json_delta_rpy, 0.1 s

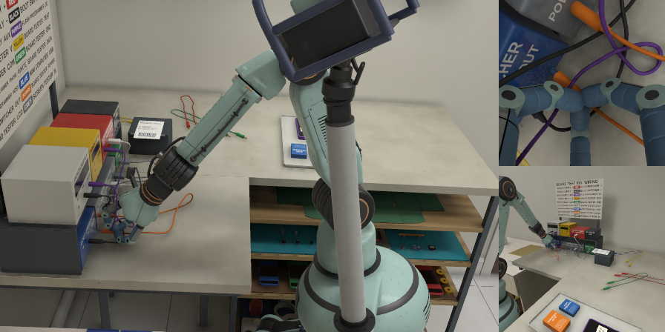R 454 212 876, 59 5 -81, -75 -35 -57, 0, tips 0 -7 131, 8 3 135, -8 3 135. Base. Camera -117 1117 1683, 24 -83 -51, -95 -31 6

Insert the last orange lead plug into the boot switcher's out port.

{"arm": {"position": {"x": 0.3, "y": 0.0, "z": 0.1}}}
